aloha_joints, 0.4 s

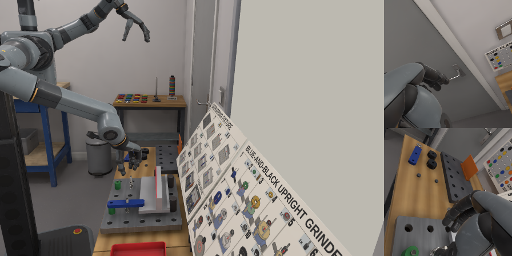R joints -49 80 16 115 104 -36 -51, 347 -461 926, 0 -3 -100, 77 64 -2, 38, tips 16 19 123, 26 74 124, 6 73 124, -13 40 66. L joints 101 57 -54 96 -100 99 -121, 511 33 1384, 0 0 -100, -100 0 0, 96, tips 17 13 122, 29 -106 123, 6 -107 125, -18 -107 121. Torso joints 779. Base. Camera 159 -1385 1412, 41 85 -32, 91 -42 4
[1.760, 0.994, -0.937, 1.681, -1.751, 1.726, -2.107, 1.00, 0.017, 0.013, 0.122, 0.029, -0.106, 0.123, 0.006, -0.107, 0.125, -0.018, -0.107, 0.121, -0.847, 1.389, 0.278, 2.014, 1.813, -0.621, -0.887, 0.40, 0.016, 0.019, 0.123, 0.026, 0.074, 0.124, 0.006, 0.073, 0.124, -0.013, 0.040, 0.066, 0.779, 0.000, 0.000, 0.000]

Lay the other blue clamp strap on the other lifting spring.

[1.763, 0.994, -0.934, 1.681, -1.749, 1.729, -2.106, 1.00, 0.017, 0.013, 0.122, 0.029, -0.106, 0.123, 0.006, -0.107, 0.125, -0.018, -0.107, 0.121, -0.828, 1.400, 0.067, 2.196, 1.112, -0.390, -0.080, 0.39, 0.016, 0.019, 0.123, 0.025, 0.073, 0.124, 0.006, 0.073, 0.124, -0.013, 0.041, 0.066, 0.777, 0.000, 0.000, 0.000]
